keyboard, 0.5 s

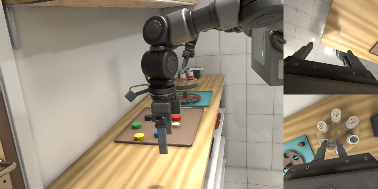R 269 350 1915, -30 94 15, 45 0 89, 34. L 35 322 686, 0 100 0, 19 0 98, 110. Base. Camera 504, -3 27 96, 100 10 0

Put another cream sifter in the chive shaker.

R> d33 f7 w61 e3 x34
